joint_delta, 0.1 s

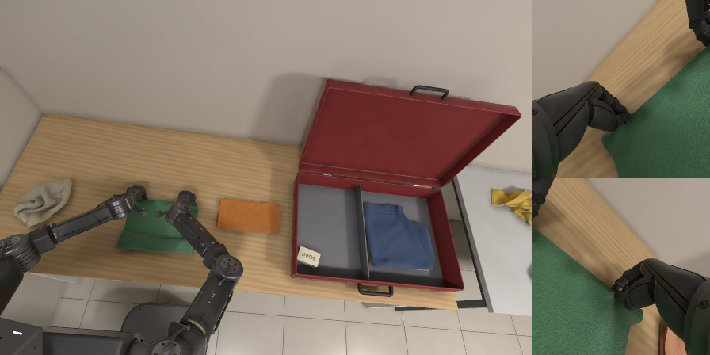R joints 47 22 -72 74 16 -54 62, 605 -83 810, 7 1 -100, 100 4 7, 0, tips 12 39 101, 21 46 105, 3 48 105, -11 41 102, -23 42 92. L joints 49 24 -75 75 17 -54 65, 604 92 810, 7 0 -100, -100 3 -7, 0, tips 12 -38 103, 18 -40 105, 3 -41 107, -11 -38 102, -23 -40 92. Torso joints 789. Base. Camera 181 -328 1965, 45 -7 -89, 7 -99 12

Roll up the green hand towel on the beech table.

R506512497528506482504500t504521488i496483492m501490495r500500500l500500500 L508512498525514486501500t505474484i498517491m501511494r500500500l500499500
